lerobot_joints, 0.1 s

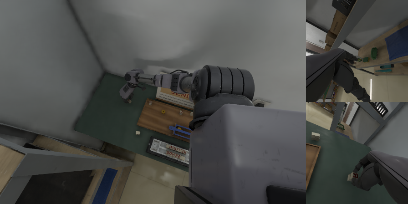R joints 2 34 65 78 -57 -79, 392 -454 846, 3 4 -100, 70 72 4, 4, tips 14 33 124, 22 59 125, 5 44 68, -11 40 60, -27 38 54. L joints -34 5 123 146 57 -149, 277 280 933, -1 34 -94, -92 -37 -12, 96, tips 15 12 123, 26 -105 124, 5 -106 125, -16 -106 122, -40 -102 103. Torso joints 661. Base. Head -83 66. Camera 167 -59 1751, 5 -40 -91, -99 -12 0
{"right_j1.pos": 1.7, "right_j2.pos": 34.0, "right_j3.pos": 65.0, "right_j4.pos": 77.5, "right_j5.pos": -57.0, "right_j6.pos": -78.9, "right_grip.pos": 4, "right_thumb_x.pos": 13.8, "right_thumb_y.pos": 32.6, "right_thumb_z.pos": 123.9, "right_index_x.pos": 21.5, "right_index_y.pos": 59.4, "right_index_z.pos": 125.1, "right_middle_x.pos": 5.0, "right_middle_y.pos": 43.7, "right_middle_z.pos": 67.7, "right_ring_x.pos": -11.4, "right_ring_y.pos": 40.1, "right_ring_z.pos": 59.6, "right_little_x.pos": -27.2, "right_little_y.pos": 37.7, "right_little_z.pos": 54.3, "left_j1.pos": -34.4, "left_j2.pos": 4.5, "left_j3.pos": 123.3, "left_j4.pos": 146.0, "left_j5.pos": 57.3, "left_j6.pos": -149.1, "left_grip.pos": 100, "left_thumb_x.pos": 15.1, "left_thumb_y.pos": 12.0, "left_thumb_z.pos": 123.1, "left_index_x.pos": 25.9, "left_index_y.pos": -105.4, "left_index_z.pos": 124.4, "left_middle_x.pos": 5.0, "left_middle_y.pos": -106.2, "left_middle_z.pos": 125.3, "left_ring_x.pos": -16.1, "left_ring_y.pos": -106.2, "left_ring_z.pos": 121.7, "left_little_x.pos": -39.7, "left_little_y.pos": -102.0, "left_little_z.pos": 103.2, "t1.pos": 660.5, "forward.pos": 0.0, "left.pos": 0.0, "turn_left.pos": 0.0, "pan.pos": -83.0, "tilt.pos": 65.9}

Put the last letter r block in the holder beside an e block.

{"right_j1.pos": -12.1, "right_j2.pos": 36.4, "right_j3.pos": 82.5, "right_j4.pos": 73.0, "right_j5.pos": -45.7, "right_j6.pos": -59.3, "right_grip.pos": 0, "right_thumb_x.pos": 16.9, "right_thumb_y.pos": 45.5, "right_thumb_z.pos": 119.8, "right_index_x.pos": 20.6, "right_index_y.pos": 46.7, "right_index_z.pos": 120.3, "right_middle_x.pos": 5.0, "right_middle_y.pos": 43.7, "right_middle_z.pos": 66.0, "right_ring_x.pos": -11.4, "right_ring_y.pos": 40.6, "right_ring_z.pos": 57.9, "right_little_x.pos": -27.1, "right_little_y.pos": 38.2, "right_little_z.pos": 53.2, "left_j1.pos": -34.5, "left_j2.pos": 4.6, "left_j3.pos": 123.4, "left_j4.pos": 146.0, "left_j5.pos": 57.3, "left_j6.pos": -149.0, "left_grip.pos": 100, "left_thumb_x.pos": 15.0, "left_thumb_y.pos": 12.0, "left_thumb_z.pos": 123.1, "left_index_x.pos": 25.9, "left_index_y.pos": -105.4, "left_index_z.pos": 124.4, "left_middle_x.pos": 5.0, "left_middle_y.pos": -106.2, "left_middle_z.pos": 125.3, "left_ring_x.pos": -16.1, "left_ring_y.pos": -106.4, "left_ring_z.pos": 121.7, "left_little_x.pos": -39.7, "left_little_y.pos": -102.0, "left_little_z.pos": 103.2, "t1.pos": 660.4, "forward.pos": -0.2, "left.pos": 0.0, "turn_left.pos": 0.0, "pan.pos": -83.0, "tilt.pos": 65.9}
